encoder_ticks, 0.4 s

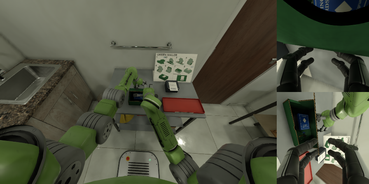R joints -33 -39 71 93 1 -92 54, 523 -41 1055, 80 1 -60, 60 0 80, 26, tips 18 -21 147, 18 21 146, -18 21 147, -18 -21 147. L joints -11 50 14 19 41 -80 -63, 720 2 865, 21 -34 -92, 7 94 -33, 50, tips 19 33 147, 18 -33 147, -18 -33 147, -18 33 146. Torso joints 732. Base. Camera 109 4 1571, 61 3 -79, 5 -100 0
1674,1600,2854,3105,2063,1004,2668,26,18,-21,147,18,21,146,-18,21,147,-18,-21,147,1925,2621,2207,2262,2516,1138,1327,50,19,33,147,18,-33,147,-18,-33,147,-18,33,146,732,0,0,2048

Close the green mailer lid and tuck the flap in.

1676,1599,2848,3105,2060,1015,2663,16,18,-16,147,18,17,146,-18,16,147,-18,-16,147,1925,2618,2209,2263,2516,1138,1326,49,19,33,147,18,-32,147,-18,-33,146,-18,33,146,732,0,0,2048
